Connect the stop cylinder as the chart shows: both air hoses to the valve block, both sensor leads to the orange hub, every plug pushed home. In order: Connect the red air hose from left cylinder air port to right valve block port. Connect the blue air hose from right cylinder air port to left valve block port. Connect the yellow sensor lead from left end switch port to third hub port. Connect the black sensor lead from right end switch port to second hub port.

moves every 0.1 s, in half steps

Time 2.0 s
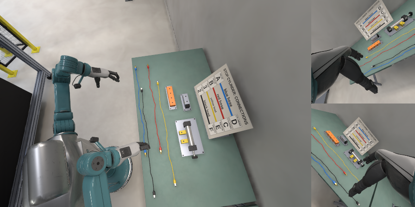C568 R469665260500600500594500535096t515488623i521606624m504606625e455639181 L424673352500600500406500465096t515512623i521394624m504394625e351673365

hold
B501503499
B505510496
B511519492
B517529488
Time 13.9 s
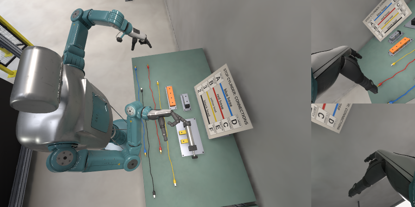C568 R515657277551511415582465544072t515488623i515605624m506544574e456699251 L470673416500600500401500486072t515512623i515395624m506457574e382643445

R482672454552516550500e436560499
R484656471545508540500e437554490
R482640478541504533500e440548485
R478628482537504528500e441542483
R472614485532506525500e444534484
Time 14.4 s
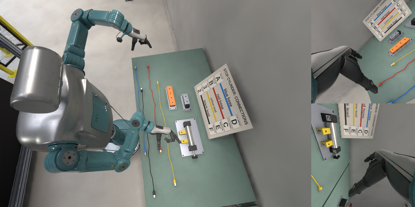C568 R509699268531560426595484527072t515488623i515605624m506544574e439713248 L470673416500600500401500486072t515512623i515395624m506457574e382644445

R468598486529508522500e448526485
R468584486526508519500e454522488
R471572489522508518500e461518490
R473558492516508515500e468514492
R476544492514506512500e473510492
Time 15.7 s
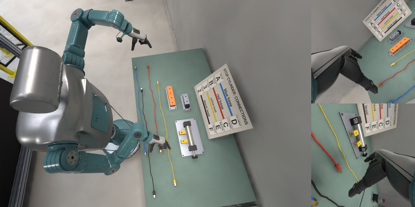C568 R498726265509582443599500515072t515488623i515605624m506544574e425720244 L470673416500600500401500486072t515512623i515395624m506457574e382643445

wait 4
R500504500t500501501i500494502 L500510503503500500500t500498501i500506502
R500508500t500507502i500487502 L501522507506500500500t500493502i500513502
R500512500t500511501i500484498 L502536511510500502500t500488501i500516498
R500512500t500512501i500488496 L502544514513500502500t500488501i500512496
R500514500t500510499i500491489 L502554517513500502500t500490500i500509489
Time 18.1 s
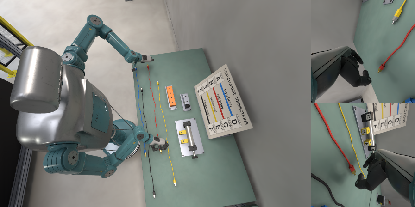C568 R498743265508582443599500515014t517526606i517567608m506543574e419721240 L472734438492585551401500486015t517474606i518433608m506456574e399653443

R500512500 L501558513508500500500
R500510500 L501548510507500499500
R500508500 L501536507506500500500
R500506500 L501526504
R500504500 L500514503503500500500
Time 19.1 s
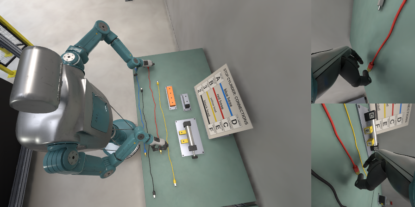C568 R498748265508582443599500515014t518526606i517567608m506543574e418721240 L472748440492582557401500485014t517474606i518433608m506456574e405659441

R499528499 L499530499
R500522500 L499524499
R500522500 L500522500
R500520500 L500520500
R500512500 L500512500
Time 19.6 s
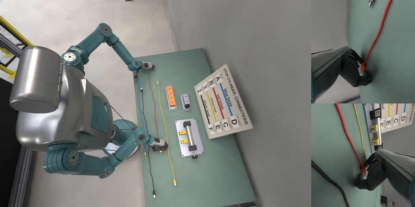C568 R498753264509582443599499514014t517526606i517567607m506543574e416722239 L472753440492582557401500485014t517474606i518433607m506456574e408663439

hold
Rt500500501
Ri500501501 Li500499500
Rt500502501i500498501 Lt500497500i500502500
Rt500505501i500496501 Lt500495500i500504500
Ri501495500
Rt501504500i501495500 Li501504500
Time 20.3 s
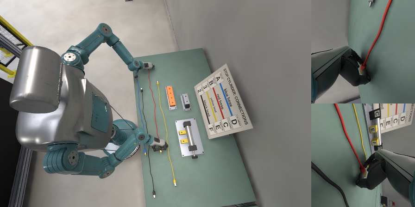C568 R498753265509582444599499515008t517531607i518564608m506543574e416722239 L472754440492582557401500485009t517470606i518436607m506456574e408663439

Ri501495500 Lt501498500i501504500
Ri500495500 Li500504500
Rt500501500i500495500 Lt500498501i500504501
Rt501499500i500500501 Lt500497501i500504501
Rt501505497i501494497m500500499 Lt500498499i500502499
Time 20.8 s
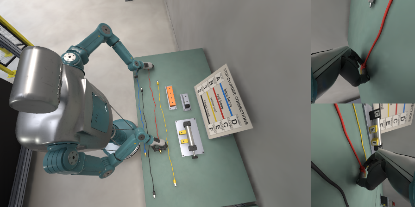C568 R498753265509582444599499515005t517532606i518560608m506543574e416722240 L472753440492582557401501485005t517468607i518440608m506456574e408663439

Rt502513493i503488493m500500497 L499506501499500501500t502491495i502509495m500500497
Rt502518490i503483489 Lt502484490i503515490
Rt502516492i503484491m500500497 Lt503483490i504516490m500500497
R499504501t502517491i501483491m500500497 L499500499t502482491i502517491m500500497
R499486501i502483491m500500497 L499484499i502517491m500500497
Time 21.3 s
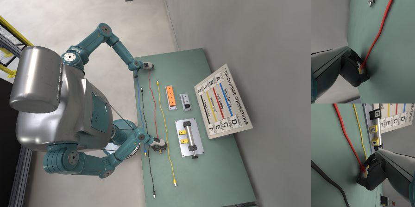C568 R498753265509582444599499515002t518534605i519558606m506543570e416722239 L472754440492582556401500485002t518465605i518441606m506456571e408663439

R500466500m500500497 L500464497t502485492i503515492m500500497
R506456503504502499500t502516491i502485491m500500497 L507456490496498496500t501489494i501512494m500500497
R511456509510506496500t501512494i502489494m500500497e520496506 L516458479490496493500t501493496i501508496m500500497
R521458516520510492500t500507496i501492496m500500497e527494503 L531458466482492489500t500494497m500500497e507482502
R526458519526514490500i501493496m500500497e531492501 L543458452475488485500i501507496m500500497
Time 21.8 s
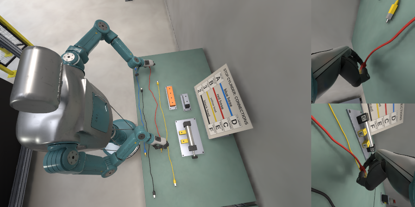C568 R501742267509587452599494509002t518534606i518558607m506544565e420721240 L477742434495588548402505481002t518466606i518442607m506456565e405658441

R529456522530516488500m500501498e531490504 L548458442472488482500t500493496m500500497
R530456524532516487500m500501498e531488501 L548460442472488482500
R532458525532514487500e531488501 L548460442472488482500m500499499
R532462525530514486500e533488500 L549460441472486482500
R534466528532516487500e531488501 L549464441471486480500
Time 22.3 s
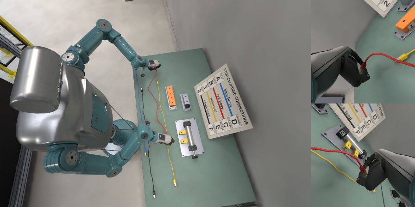C568 R509732275515596477598483492002t518534606i518558607m506545562e429718241 L490732418506597525407515467003t518466606i518442607m506455563e411656439

R534468528532516487500e531488501 L549468441471488480500
R533474527533516486500e520492506 L548474442471488480500t501491495i502509495
R529482525532514484500t500508496i501492496e513494505 L546478444471488480500t500493497i501507497
R527486524530514486500m500501500e510494502 L545484442472488482500t501491496i502509496
R525490521532514487500e504498504 L545490442472488482500t501489494i502510494
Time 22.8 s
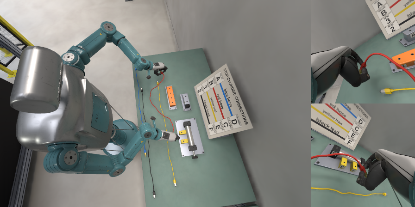C568 R518726283525597502593477472003t518534606i518558607m506545562e434716242 L504726402522598501415520452003t518466606i519442607m506455563e418658435

R525492521532516487500t500507496e503498506 L548494442471486480500i502510495m500500499
R526494522532516487500e506498500 L546496444471486480500i502510494
R527494524530514486500e509496498 L546498444471488480500t501487493i502512493
R526496522532514487500e507496496 L546500441471488480500t501485492i502514492
R527498524533516486500e509494498 L546500441472488482500t501483491i503515491
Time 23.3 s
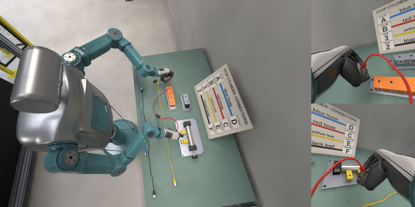C568 R525724290538589526585478452003t518534606i518558607m506545562e436715243 L517725386540589479425519437002t518466606i519442607m506455562e427664428

R529500525533516486500e508494500 L546500441472488482500t501482490i503516490
R529500525530516486500e510496505 L548500442471486480500t502481489i503518489
R527500527530514486500e510496507 L546500441473486479500i503518489
R527500527532514487500e510496507 L546500441473488479500
R527500524532516487500e509494510 L546500441471488480500
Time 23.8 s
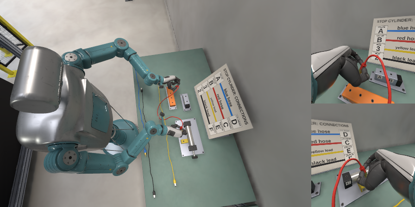C568 R533724298552574543575484435003t518534606i518558607m506545562e438714244 L530724369558573464436513424002t518465606i519442607m506455562e435673418

R527502524532516487500e512494513 L546500441472486482500
R527502527532516487500e512494516 L546500441472486482500
R526504525532516487500e512494516 L545502442472488482500e515552434
R526506525529514487500e512492519 L543506447475490482500e506562429
R527516524520510489500e512492527 L539518456482492487500e502558428
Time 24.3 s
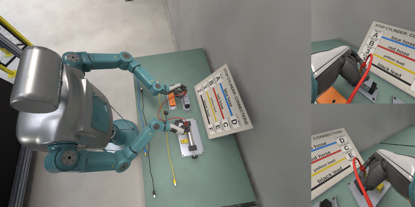C568 R541724305566554552564496423003t518534606i518558607m506545562e441712248 L543725354572553456446503416002t518465606i519442607m506455562e440685401

R532526525512506495500e513492534 L535528465490494493500e502548428
R527532524e513490534 L531534474e501536436
R522530518t500508496 L523532484e501524448
R512518510t501510495i502490495 L513518493e500512470
Rt500507496i501493496 L504506499t502483491i503516490
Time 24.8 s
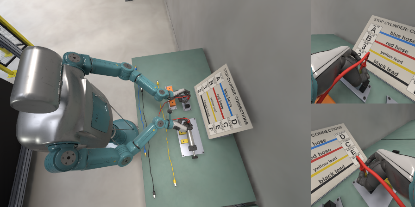C568 R547731310568551553562498422003t518534606i518558607m506545562e444709256 L549731349574551455448502415002t518465606i519442607m506455562e441694387

Lt501487493i502513492m500499500
Lt500491496i501509495m500499499
Lt500492496
Lm501500500
Lt502491496m500500501
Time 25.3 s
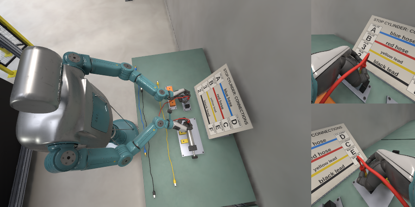C568 R547731310568551553562498422003t518534606i518558607m506545562e444709256 L549731349574551456448502415003t517466606i518442607m507454562e441694386

R500500497
hold
hold
hold
hold
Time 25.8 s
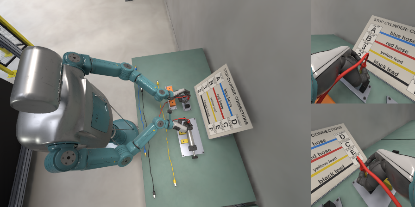C568 R547731309568551553562498422003t518534606i518558607m506545562e444710255 L549731349574551456448502415003t518466606i518442607m506454562e441694386

hold
hold
hold
hold
R501506501 L500508500
R501514501501500501500 L500514500
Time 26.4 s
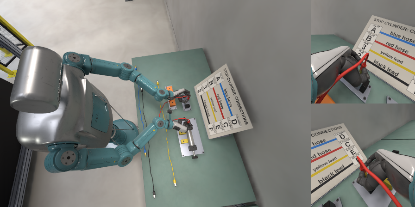C568 R547731309568551553562498422003t518534606i518558607m506545562e444710256 L550731349574551456448502415003t518466606i518442607m506454562e441694386

R500516500 L501516499
R500516500 L501514499
R500514500 L499512499
R499516501t500508496i502491496 L499512499
R499520501t500510495i502490495 L499516499t501490495
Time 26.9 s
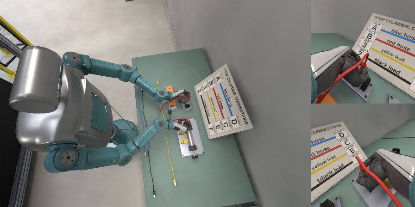C568 R547733310568551553562498422003t518534605i518559607m506545562e444710256 L550735349574550456448502415003t518466606i518442607m506454562e441695384

R497522500t500512494i502488494 L500518497t501488494i502511494
R499520499t500513494i502486492 Lt501486493i503513493
Rt500514493i503484490 L499512499t501484492i503515491
Rt501516492i504483489 Lt501483491i503516490
Lt502481489i504518488
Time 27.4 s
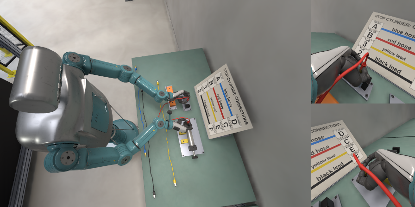C568 R547735310568551553563498422002t519535604i520558607m506545562e444710257 L549736349574550456448502415002t519465606i519442608m506454562e441695383

hold
hold
Lt501482490
hold
hold
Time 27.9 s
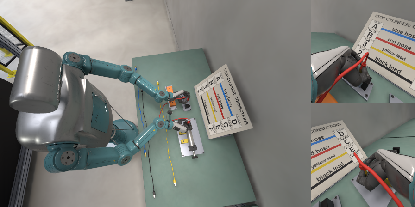C568 R547735310568551553563498422001t519536604i518558607m506545562e444710257 L550736349574550456448502415002t519465606i519441608m506454562e441695383

hold
hold
Rt500515493
hold
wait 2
R499502499
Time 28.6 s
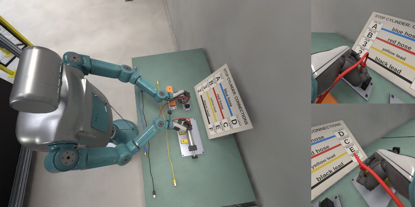C568 R547735310568551553563498422001t519536604i518558607m506545562e444710257 L550736349574550456448502415002t518465606i519441608m506454562e441695383

R499494499500500500500
R501492501503500492500
R503492503506500483500t500511495i503485490
R503496503505500482500t499507498i502489493m500500499
R503498503503500486500t499504499i502491495
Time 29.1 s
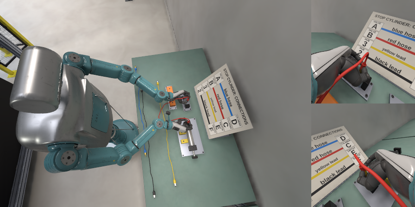C568 R547733310572543554562495422002t518535605i518558607m506545562e443711257 L550736349574550456448502415002t518465606i519441608m506454562e441695383

R501498501503500492500
hold
hold
hold
R501502499503500506500
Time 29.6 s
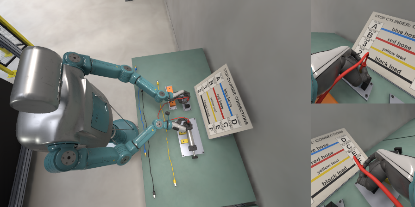C568 R547733310573540555562494422003t517534606i519558608m506545561e442711257 L550736349574550456448502415002t518465606i519441608m506454562e441695383

R501502499507500513500
R503502497508500514500
R501504499508500514500
R500508497
R500510500
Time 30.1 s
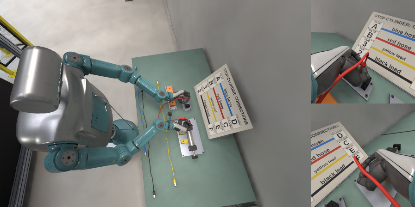C568 R547734310569544557562505422003t517534606i519558608m506545561e443711257 L550736349574550456448502415002t518465606i519441608m506454562e441695383

R500514500
R499514501
R500516500
R499516501t500508497i501490493m500500501
R499514501t501510496i502488492
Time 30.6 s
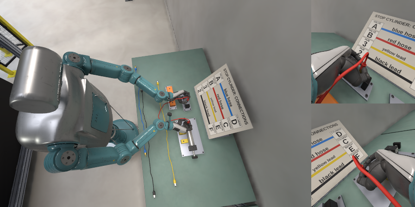C568 R547736310569544557562505422003t517534606i518558607m506545562e442711257 L550736349574550456448502415002t518465606i519441608m506454562e441695383

Rt501512495i503486491
Rt501513493i503485489
Rt501515492i502484488
Rt502516492i504482487
hold
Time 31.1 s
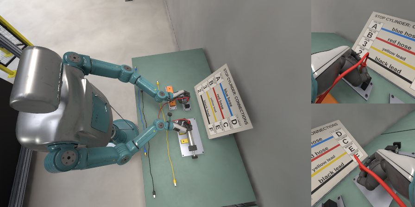C568 R548737310569544557562505422002t517535605i519558607m506545562e443711258 L550736349574550456448502415002t518465606i519441608m506454562e441695383

R497508500
R496514501e502500496 L496512498
R496518501 L496518498
R493524501500500503500 L494524497
R491530502 L494528497
